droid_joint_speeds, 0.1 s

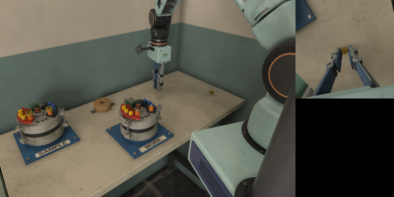R joints -10 47 -5 90 5 43 -97, 578 65 79, 1 0 -100, 98 17 1, 18. Torso joints 377. Base. Camera -203 349 513, 82 -25 -52, -29 -96 0

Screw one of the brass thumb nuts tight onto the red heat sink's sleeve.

[0.00, -0.51, 0.39, 0.63, -0.42, -0.13, -1.00, 1.00, 0.000, 0.000, 0.000, 0.00]
